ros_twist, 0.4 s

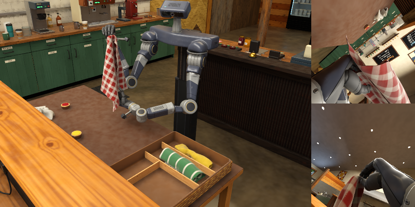R 480 -133 596, 67 74 -11, 7 8 99, 0, tips 15 43 122, 20 57 125, 4 54 124, -13 50 122, -27 52 110. L 482 -99 244, -4 -62 79, 6 78 62, 60, tips 15 -9 124, 21 -84 126, 4 -84 125, -13 -85 122, -27 -87 109. Base. Camera 1497 1201 964, -65 -62 -44, -69 72 0

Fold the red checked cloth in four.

right_twist: {linear: {x: 0.000, y: 0.000, z: 0.000}, angular: {x: 0.00, y: 0.00, z: 0.00}}
right_gripper: {position: 0.000}
right_thumb: {thumb_x: 0.000, thumb_y: 0.000, thumb_z: 0.000}
right_index: {index_x: 0.000, index_y: 0.000, index_z: 0.000}
right_middle: {middle_x: 0.000, middle_y: 0.000, middle_z: 0.000}
right_ring: {ring_x: 0.000, ring_y: 0.000, ring_z: 0.000}
right_little: {little_x: 0.000, little_y: 0.000, little_z: 0.000}
left_twist: {linear: {x: 0.000, y: 0.000, z: 0.000}, angular: {x: -0.01, y: 0.01, z: 0.00}}
left_gripper: {position: 0.036}
left_thumb: {thumb_x: 0.000, thumb_y: -0.033, thumb_z: 0.000}
left_index: {index_x: 0.000, index_y: 0.033, index_z: 0.000}
left_middle: {middle_x: 0.000, middle_y: 0.033, middle_z: 0.000}
left_ring: {ring_x: 0.000, ring_y: 0.033, ring_z: 0.000}
left_little: {little_x: -0.001, little_y: 0.031, little_z: 0.000}
cmd_vel: {linear: {x: 0.000, y: 0.000}, angular: {z: 0.000}}
